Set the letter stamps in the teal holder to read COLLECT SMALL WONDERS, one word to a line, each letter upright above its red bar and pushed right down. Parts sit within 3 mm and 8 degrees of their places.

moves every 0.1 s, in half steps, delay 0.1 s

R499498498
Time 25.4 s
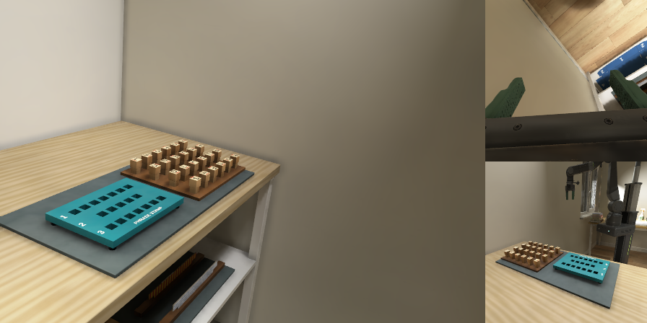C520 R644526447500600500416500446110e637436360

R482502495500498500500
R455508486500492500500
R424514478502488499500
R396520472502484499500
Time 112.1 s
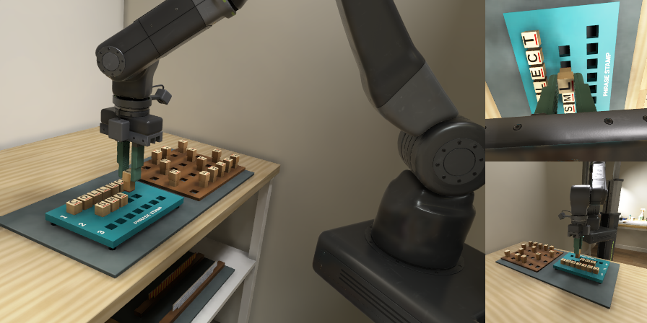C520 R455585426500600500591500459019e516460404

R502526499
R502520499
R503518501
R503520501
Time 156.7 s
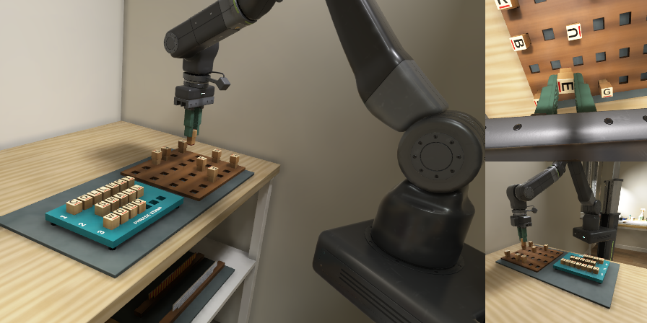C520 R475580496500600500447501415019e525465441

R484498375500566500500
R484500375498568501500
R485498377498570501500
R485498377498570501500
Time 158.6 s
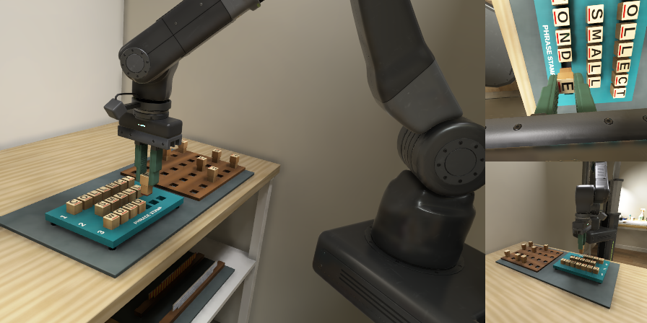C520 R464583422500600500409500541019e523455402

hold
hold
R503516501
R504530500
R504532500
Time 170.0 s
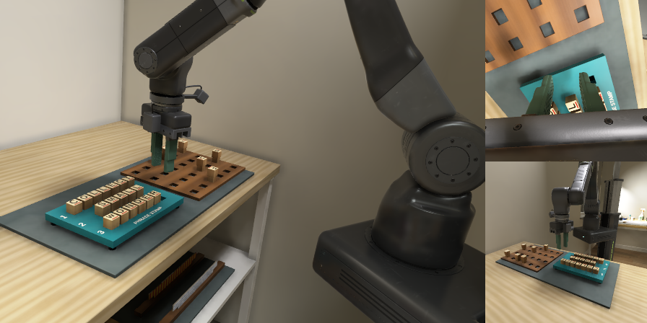C520 R467585449500600500571500429033e521458417

R504498637501568502500
R504498637503568501500
R504498637502568499500
R504500637500568500500
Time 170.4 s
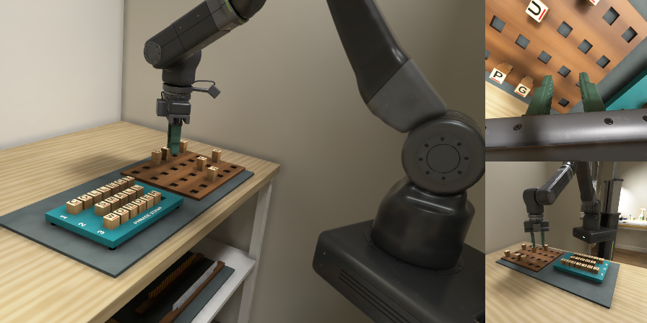C520 R467585479500600500526500404033e520465433

R504504637501568502500
R503510631503566501500
R502518608502554499500
R502522577500538500500
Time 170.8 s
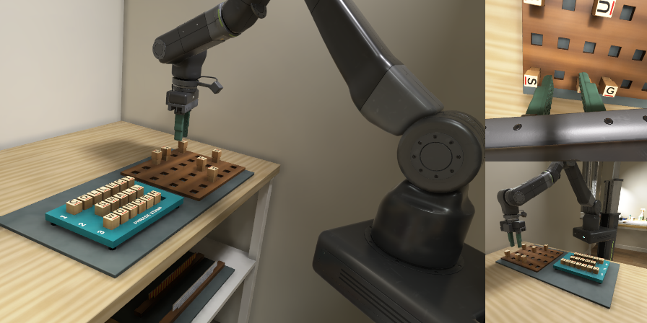C520 R468586509500600500476500403033e518476450

R501514539501520502500
R502504511
hold
hold
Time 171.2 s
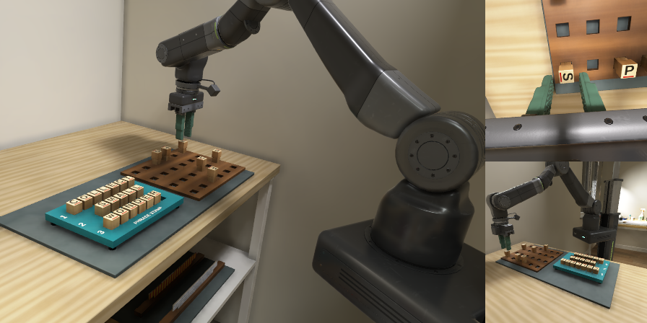C520 R468589519500600500459500409033e517484456

hold
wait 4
R502516499
R502530499
R502530499
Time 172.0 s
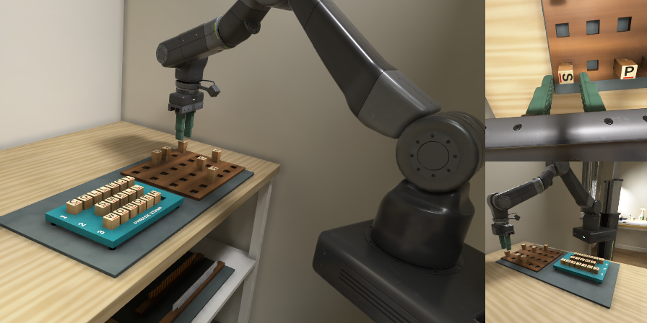C520 R468590519500600500459500409033e517484456

R502518499500500500467
hold
hold
R502498499
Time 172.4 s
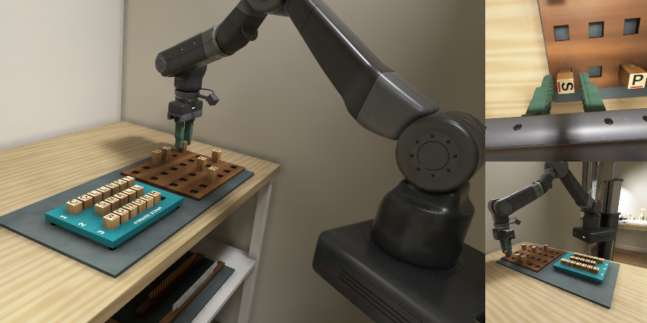C520 R468596519500600500459500409025e516487457

hold
hold
R502494499
R502476499
R502456499
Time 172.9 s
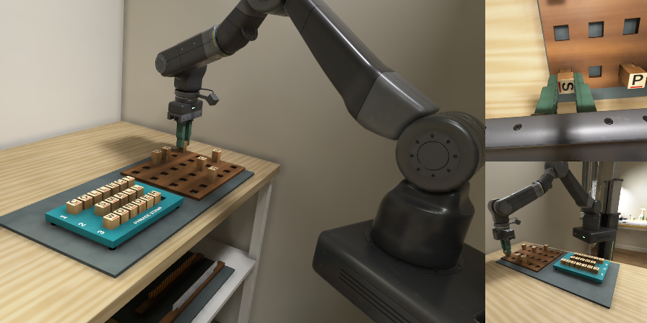C520 R468595519500600500459500409019e516487457

R501438494500502500500
R503432486500506500500
R502444463500518500500
R502462437500534500500
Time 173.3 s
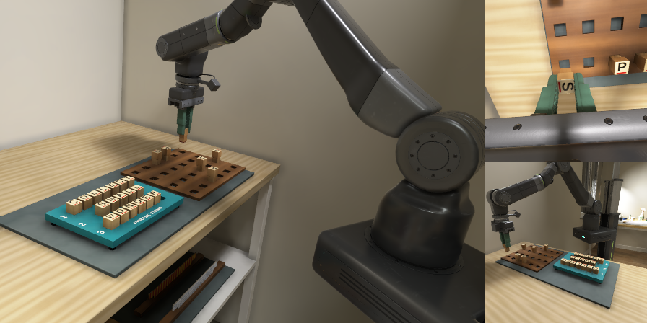C520 R468584518500600500457500410019e519480454

R502480404500550500500
R505492381500562500500
R505498371500566500500
R504500369500568500500
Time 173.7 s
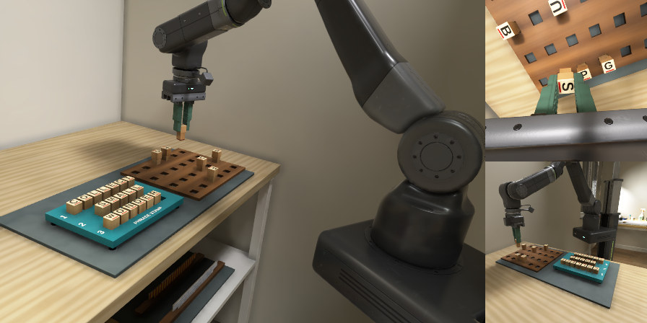C520 R468579499500600501429501430019e521469442

R504500369498568501500
R505498371498568501500
R505498371498570501500
R505498371499570498500
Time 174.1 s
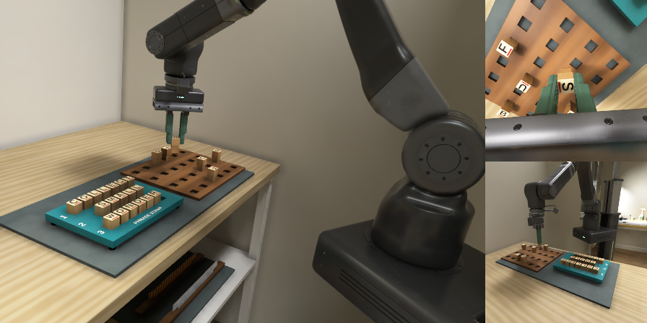C520 R468579471500600501404500473019e524459427

R505502371499568498500
R505508374498566501500
R504516398498554501500
R503520427498540501500
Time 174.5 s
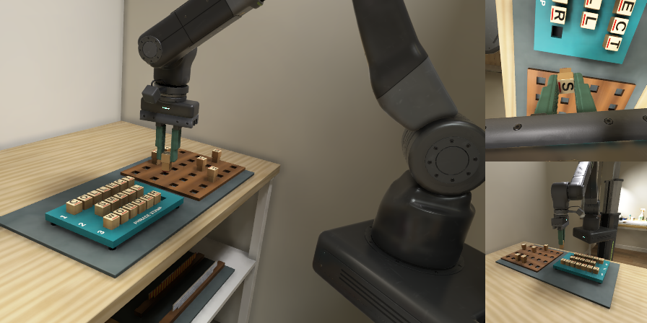C520 R469580443501600500403501523019e525454412

R502516463498522501500
R502504489500508500500
R503498501
hold
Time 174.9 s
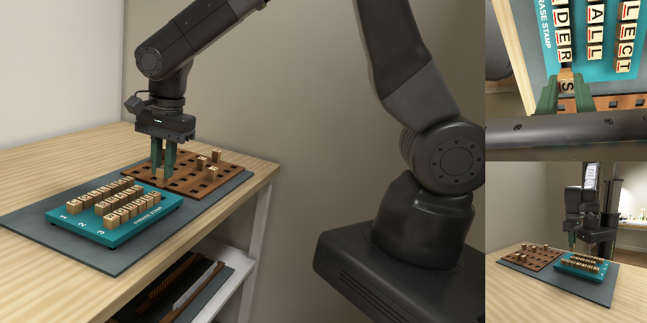C520 R469583433501600500409501541019e524454408

R502502499
R502514499
R502528499
R501530502
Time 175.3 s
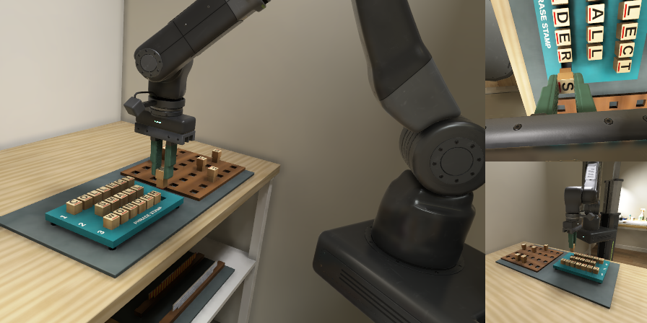C520 R469584433501600500409501541019e523455408

R503526501
R503520501
R502520499
R502522499
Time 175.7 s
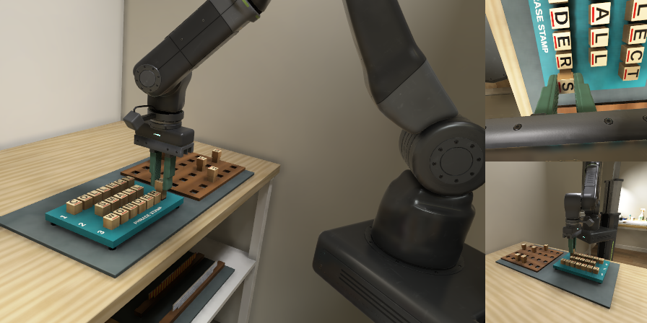C520 R469590433501600500409501541019e520458408

R502530499
R503532501
R503532501
R502526499
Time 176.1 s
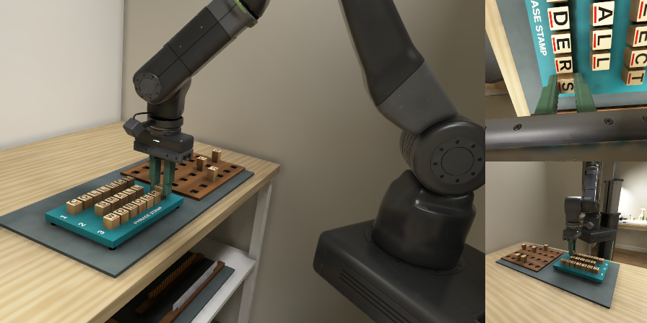C520 R469594433501600500409500541019e517460409

R502520499
hold
hold
R502508499500500500510
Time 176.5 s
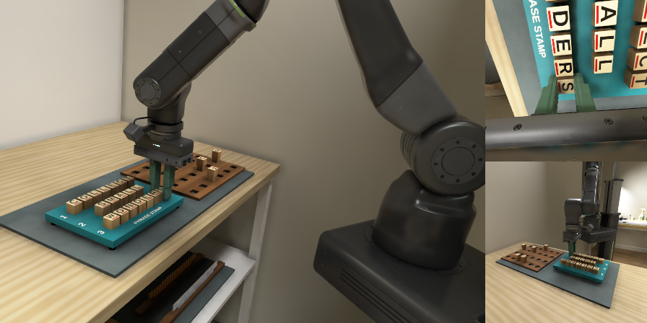C520 R469595433500600500409500541019e516461409

R502502499500500500514
R502500499
hold
hold
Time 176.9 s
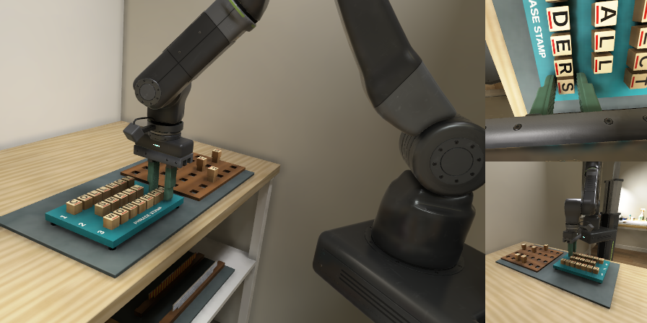C520 R469596433500600500409500541033e516461409

R504494500
R503474501
R502454499
R500444496
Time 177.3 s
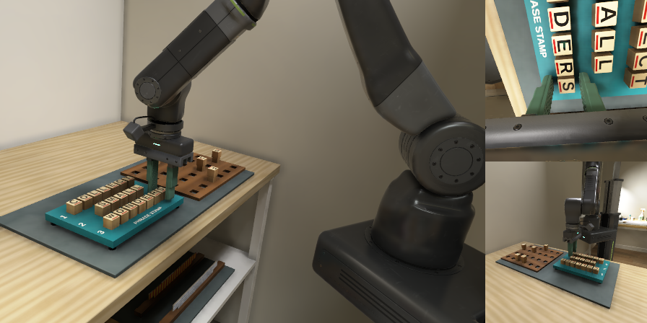C520 R469594433500600500409500541033e518460408

R495440492500500500540
R478424476500500500540
R461408458500500500540
R439400434500500500540
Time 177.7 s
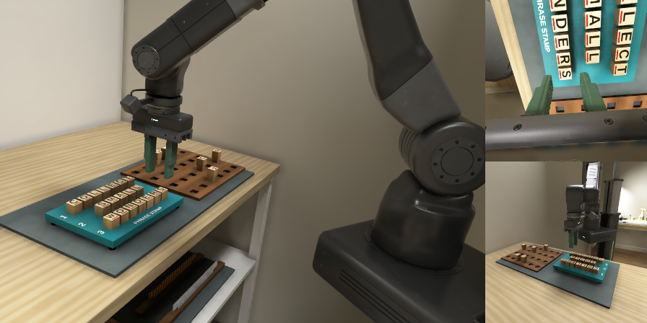C520 R467580430500600500409500541045e525454406

R424402418500500500540
R425420420500500500537
R440442436
R469470466
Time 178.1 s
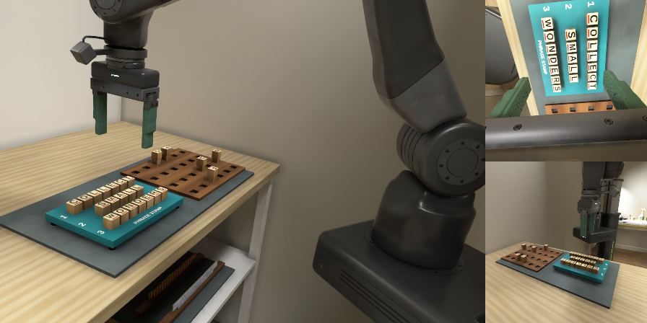C520 R452560415500600501409500541105e528451398

R492490488
hold
hold
hold
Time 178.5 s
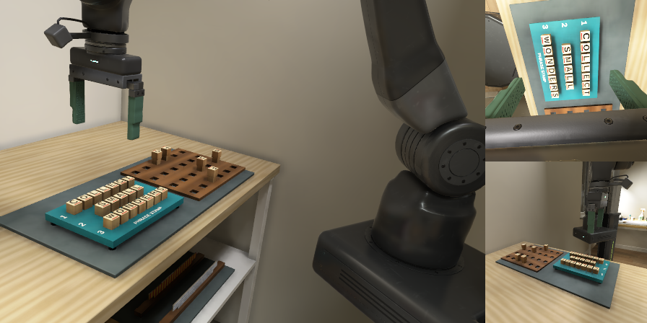C520 R448556410500600501409500541110e527452396

hold
R501500502
R502500503
hold
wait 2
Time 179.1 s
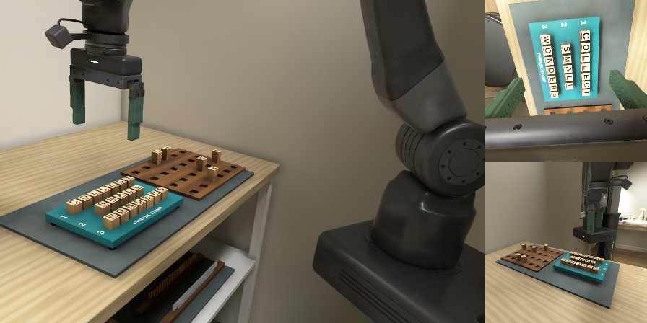C520 R448556410500600500409500541110e527452396

hold
hold
hold
hold
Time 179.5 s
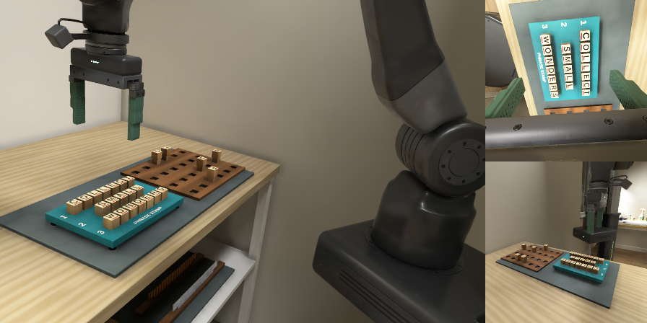C520 R448556410500600500409500541110e527452396

hold
hold
hold
hold
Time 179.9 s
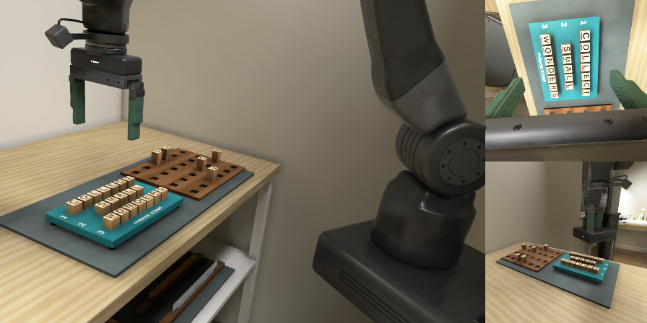C520 R448556410500600500409500541110e527452396

done
